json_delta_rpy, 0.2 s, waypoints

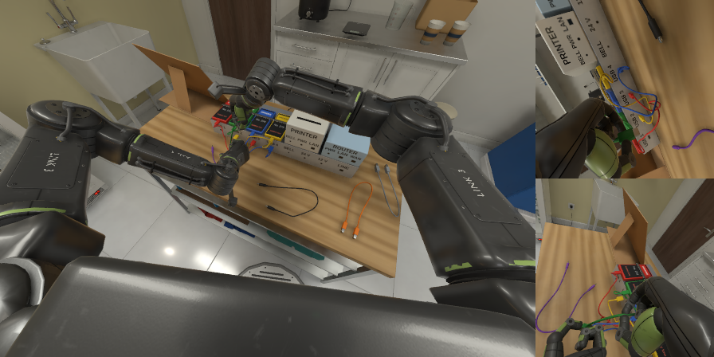R 540 164 206, -10 16 -98, 85 53 0, 0, tips 18 38 105, 19 51 107, 7 45 64, -10 42 57, -22 41 51. L 509 202 113, 64 66 -39, -65 74 18, 3, tips 18 -33 106, 18 -59 108, 7 -44 65, -10 -41 58, -21 -40 53. Base. Head 7 57. Camera 94 10 603, 54 7 -84, 12 -99 0

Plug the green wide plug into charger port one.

{"right": {"position": {"x": 0.0, "y": 0.1, "z": 0.1}, "grip": 0.16, "thumb": {"thumb_x": -1.1, "thumb_y": -13.1, "thumb_z": 1.5}, "index": {"index_x": -2.5, "index_y": 18.3, "index_z": 0.5}, "middle": {"middle_x": 0.0, "middle_y": -0.8, "middle_z": 7.0}, "ring": {"ring_x": 0.0, "ring_y": -1.1, "ring_z": 7.1}, "little": {"little_x": 1.0, "little_y": -1.6, "little_z": 6.1}}, "left": {"position": {"x": 0.0, "y": 0.1, "z": 0.0}, "grip": 0.00, "thumb": {"thumb_x": 0.1, "thumb_y": -5.4, "thumb_z": -3.4}, "index": {"index_x": 1.2, "index_y": 8.1, "index_z": -4.0}, "middle": {"middle_x": 0.0, "middle_y": 0.0, "middle_z": -1.7}, "ring": {"ring_x": 0.0, "ring_y": -0.3, "ring_z": -0.4}, "little": {"little_x": 0.0, "little_y": -0.7, "little_z": -1.2}}, "base": {"forward": 0.0, "left": -0.1, "turn_left": 0.0}}
